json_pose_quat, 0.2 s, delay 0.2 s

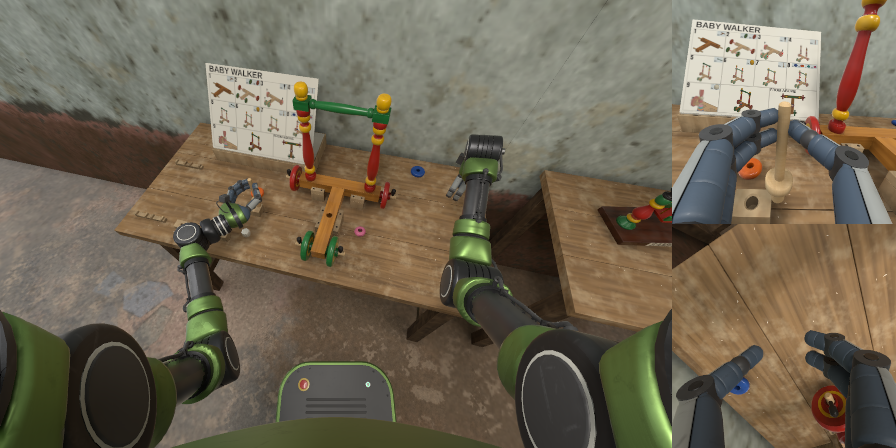R 683 -398 140, 1 4 -100, -82 58 2, 42, tips 0 -30 145, 12 29 147, -12 29 147. L 670 269 174, 96 -26 -2, -26 -96 -2, 7, tips 0 11 145, 12 -13 146, -12 -12 146. Base. Head 0 57. Camera 104 0 841, 54 0 -84, 0 -100 0
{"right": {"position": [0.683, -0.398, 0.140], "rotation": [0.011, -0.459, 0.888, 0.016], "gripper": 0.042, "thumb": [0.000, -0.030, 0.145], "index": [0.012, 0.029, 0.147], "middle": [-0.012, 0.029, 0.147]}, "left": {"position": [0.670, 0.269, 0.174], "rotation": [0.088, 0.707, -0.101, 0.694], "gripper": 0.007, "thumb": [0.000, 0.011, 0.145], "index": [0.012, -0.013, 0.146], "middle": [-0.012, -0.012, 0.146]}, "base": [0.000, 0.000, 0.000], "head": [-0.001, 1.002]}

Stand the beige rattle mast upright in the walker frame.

{"right": {"position": [0.682, -0.398, 0.142], "index": [0.012, 0.030, 0.146]}, "left": {"position": [0.669, 0.270, 0.175], "gripper": 0.000, "thumb": [0.000, 0.000, 0.140], "index": [0.012, -0.003, 0.142], "middle": [-0.012, -0.001, 0.142]}, "base": [0.008, -0.003, 0.017]}
